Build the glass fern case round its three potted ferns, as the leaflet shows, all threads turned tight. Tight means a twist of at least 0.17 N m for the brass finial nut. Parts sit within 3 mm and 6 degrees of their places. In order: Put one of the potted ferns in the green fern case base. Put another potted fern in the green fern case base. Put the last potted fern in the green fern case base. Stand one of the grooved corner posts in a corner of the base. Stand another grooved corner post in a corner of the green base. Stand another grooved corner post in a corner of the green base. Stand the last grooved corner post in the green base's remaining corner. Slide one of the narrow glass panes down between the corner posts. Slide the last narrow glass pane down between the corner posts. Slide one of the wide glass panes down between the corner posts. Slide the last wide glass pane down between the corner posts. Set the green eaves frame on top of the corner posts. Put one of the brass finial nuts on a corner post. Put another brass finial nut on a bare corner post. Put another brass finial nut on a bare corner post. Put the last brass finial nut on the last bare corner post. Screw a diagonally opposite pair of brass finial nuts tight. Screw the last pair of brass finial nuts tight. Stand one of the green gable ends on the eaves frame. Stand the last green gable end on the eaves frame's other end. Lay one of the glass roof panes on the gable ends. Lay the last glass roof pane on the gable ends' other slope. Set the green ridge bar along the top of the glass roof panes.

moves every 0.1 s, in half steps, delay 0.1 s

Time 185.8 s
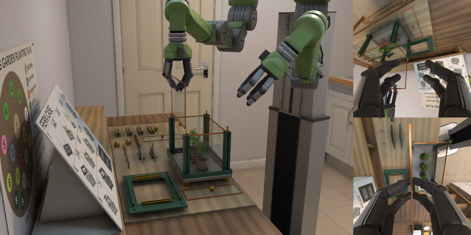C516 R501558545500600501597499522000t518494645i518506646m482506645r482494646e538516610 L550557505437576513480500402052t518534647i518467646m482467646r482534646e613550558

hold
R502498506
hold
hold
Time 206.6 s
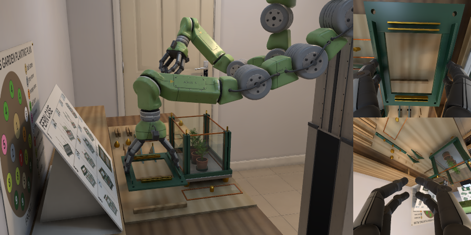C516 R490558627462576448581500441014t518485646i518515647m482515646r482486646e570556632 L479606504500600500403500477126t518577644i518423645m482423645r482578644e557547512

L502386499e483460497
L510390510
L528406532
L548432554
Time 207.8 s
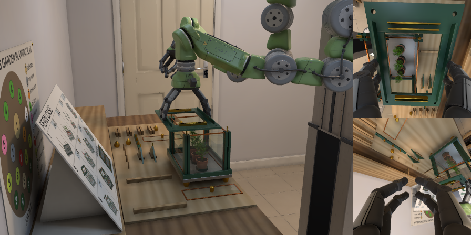C516 R490559627462576448581500441014t518485646i518515647m482515646r482486646e569556632 L510580541499600499403499477126t518577644i518423645m482423645r482578644e583540527

L546494551e528502515
L535498539t500464507m500555506
L523506525
L512506514
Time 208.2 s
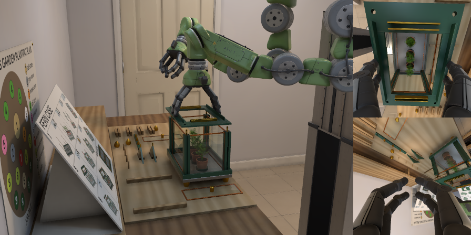C516 R490558627462576448581500441014t518485646i518515647m482515646r482486646e569557632 L517581550499600500403499477126t518578644i518423645m482423645r482578644e589541529

L507502503
hold
hold
hold
hold
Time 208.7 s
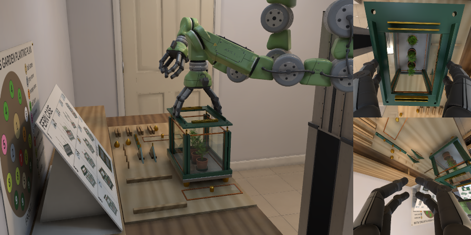C516 R490558627462576448581500441014t518485646i518515647m482515646r482486646e569557632 L518582550500600500403500477126t518578644i518423645m482423645r482578644e589542530

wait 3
L503498498m500554506
L503500498499500498500
L504502499
L504502499
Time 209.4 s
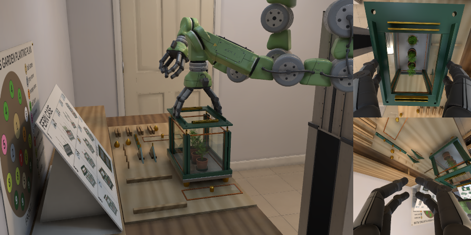C516 R490558627462576448581500441014t518485646i518515647m482515646r482486646e569557632 L518583550501600499403501477126t518578644i518423645m482423645r482578644e589542530

L504506499500500500500
L503510498
L502510499
L503512498
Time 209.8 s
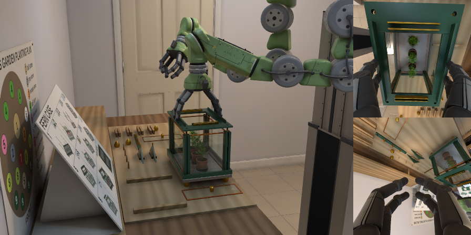C516 R490558627462576448581500441014t518485646i518515647m482515646r482486646e569557632 L518585550501600499403501477126t518578644i518423645m482423645r482578644e589543530

L503510498
L503510498
L504504499
hold
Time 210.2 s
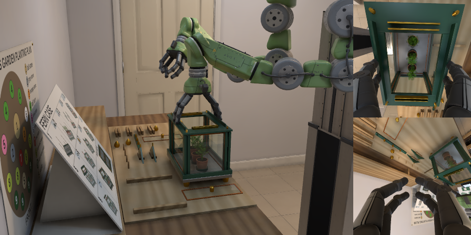C516 R490559627462576448581500441014t518485646i518515647m482515646r482486646e569557632 L518588550501600499403501477126t518578644i518424645m482423645r482578644e589545530

hold
L502498499
hold
hold
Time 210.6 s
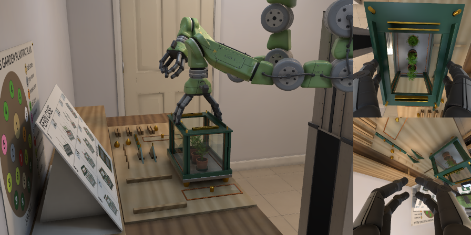C516 R490558627462576448581500441014t518485646i518515647m482515646r482486646e569557632 L518588550501600499403501477126t518578644i518423645m482423645r482578644e589545530

R508510514503496500500t500497500i500503500m500504500r500496500 L503500498t500473507i500545507m500540507r500457508
R512526531507488500500t500492500i500509500m500509500r500491500 Lt500491503i500515505m500513504r500486505
R515544548513480501500t500491500i500510500m500510500r500490500 Lt500501500i500499500m500499500r500501500
R518560563517472500500t500493500 Lt500501500i500499499m500499499r500501499
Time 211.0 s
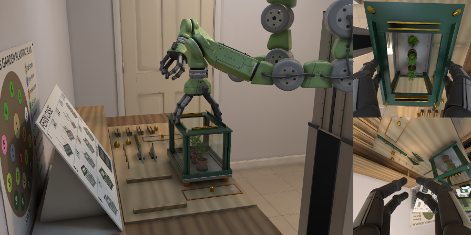C516 R491561631464578448583502445020t518481646i518518647m482518646r482482646e570556632 L518588550501600499403501477126t518578644i518423645m482423644r482578644e589545530

R520566569520466501500 Lt500501500i500499499m500499499r500501499
R520568569523460501500 Lt500501500i500499499m500499499r500501499
R520568569523454501500 Lt500505497i500495496m500495496r500505496
R521566571522450499500 L503494498t500508495i500491494m500490494r500509494
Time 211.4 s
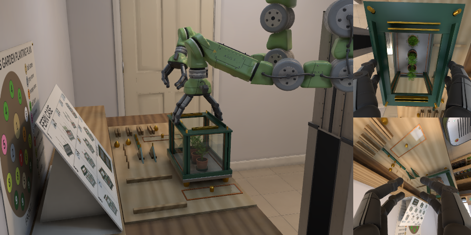C516 R495576646476584452594508468034t518474646i518525647m482525647r482475646e570551636 L518588550501600499403501477126t518581643i518420643m482420643r482581642e589545530

R521568571522448499500 L503476498t500505496i500493495m500492495r500507495
R519562565520450498500 L503462498t500501499i500497499m500496498r500502499
R513536540513470498500 L503470498i500501501m500501501r500498501
R506510513 Lt500499501m500502502r500497502
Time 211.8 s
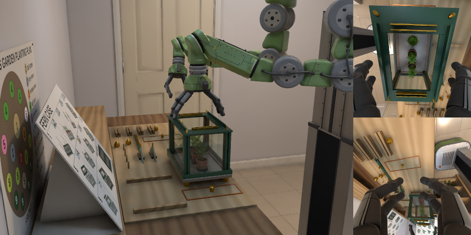C516 R500592662496591459599508510035t518474646i518525647m482525647r482475646e564544643 L518583550501600499403501477126t518587639i518413638m482412638r482588638e589541530

hold
R502496496 Lt500499500r500499501
hold
hold
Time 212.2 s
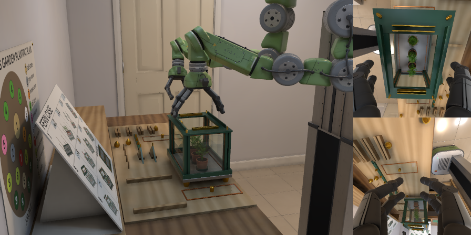C516 R500593663497592460599508511035t518474646i518525647m482525647r482475646e564544642 L518582550501600499403501477126t518586640i518414639m482414640r482585639e589541530

R502500499
R500502497
hold
hold
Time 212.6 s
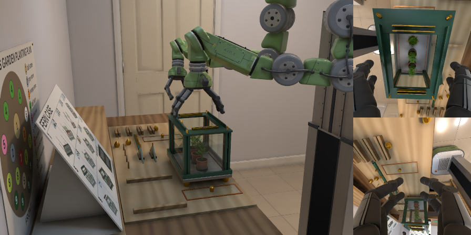C516 R500593663497592460599508511035t518474646i518525647m482525647r482475646e564544642 L518583550501600499403501477126t518585639i518414639m482414640r482585639e589541530

hold
R510526527506478498500 L499484461502496503500t500496503i500504503m500506504r500496503
R517558559509456496500 L496468425503490508500t500490506i500510506m500512507r500490506
R520568569509450496500 L492468405506484513500t500489506i500511506m500513506r500489506
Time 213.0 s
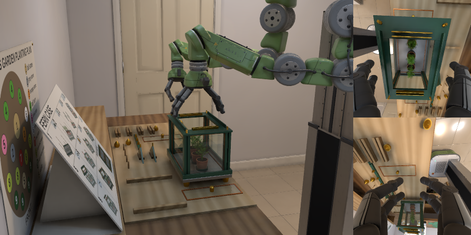C516 R501599669504593463596506527035t518474646i518525647m482525647r482475646e561543646 L517579542498600501404498473126t518581643i518418642m482419643r482582642e590541526

R520566569509454496500 L492474398509478516500t500490504i500512505m500513504r500488505
R518562563507462495500 L494474391512472516500t500493502i500510503m500511502r500490503
R518554556505470497500 L497474392513470518500i500510501m500511500r500489501
R515544546504480499500 L499476391515470521500t500496500i500512500m500512500r500488500
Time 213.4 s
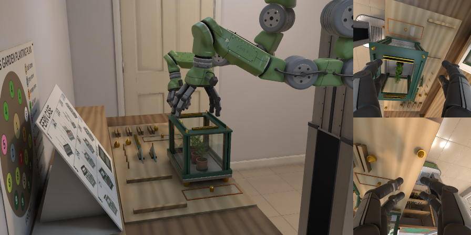C516 R505613683518593469585501553035t518474646i518525647m482525647r482475646e554541654 L514574520485599508411490455122t518570647i518432647m482435647r482567647e595543518

R513536535504486499500 L504474392518468522500t500495500i500511500m500511500r500489500
R511530522 L512474393519466521500t500491500i500511500m500511500r500489500
R507522510 L521476392522466521500t500490500i500512500m500511500r500489500
R502512503 L531476395524468520500t500491500i500512500m500511500r500489500
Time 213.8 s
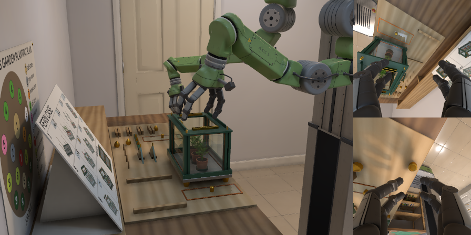C516 R507620688521594472581500559035t518474646i518525647m482525647r482475646e551542658 L515569500469594516425486435101t518562647i518445647m482447647r482555647e599545512

Re500516497 L540476398524470517500t500491500i500512500m500512500r500489500
L545476402524472517500t500491500i500512500m500512500r500489500
L547478403523474515500t500491500i500512500m500512500r500489500
L542478411521478512500t500491500i500512500m500512500r500488500
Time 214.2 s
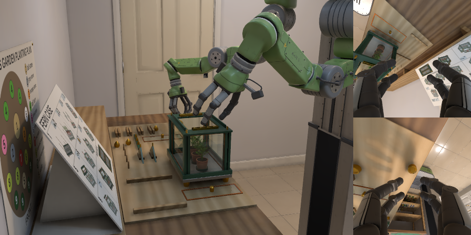C516 R507621689520594472581500558035t518474646i518525647m482525647r482475646e552544658 L523564478452585524443491418074t518550647i518460647m482462647r482541647e606547506

L538482419519482509500t500490500i500512500m500511500r500488500
L530486432513488505500t500491500i500505500m500505500r500489500
L527488444508492504500t500489500i500505500m500504500r500494500
L521490461505494504500t500488500i500504500r500496500
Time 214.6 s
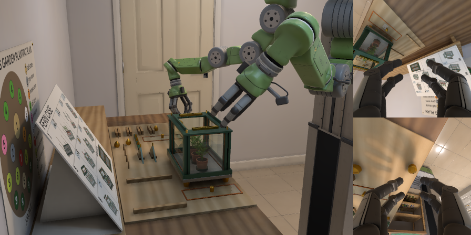C516 R507621689520594472581500558035t518474646i518525647m482525647r482475646e552544658 L530559461444578528454499411049t518536647i518471647m482472647r482527647e609544498

R503498498 L515492472504496502500t500497499i500506499m500506499r500494499
L508496487t500488497i500521494m500520494r500480494
Lt500495500i500501500m500499500r500501500
Lt500490498i500509497m500508497r500492497
